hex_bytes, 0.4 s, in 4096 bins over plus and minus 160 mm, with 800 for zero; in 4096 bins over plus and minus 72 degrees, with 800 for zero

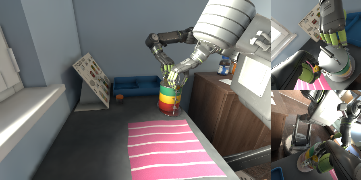R 182 248 751, 3 100 -2, 66 -3 -75, 18, tips 16 32 123, 22 64 125, 4 66 125, -13 61 121, -27 63 109. L 203 248 602, -3 100 0, 99 3 -11, 19, tips 16 -31 124, 21 -63 125, 4 -66 125, -13 -59 122, -28 -62 109. Base. Camera 420, 0 41 91, 100 1 0

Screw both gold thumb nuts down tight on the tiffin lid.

8088198018017DFA7CF738008008008008008008008008008008008008008008007EB80B80D80080FA8DF6D80C7C77E77FC8177F680080C800800800800800800800800800800
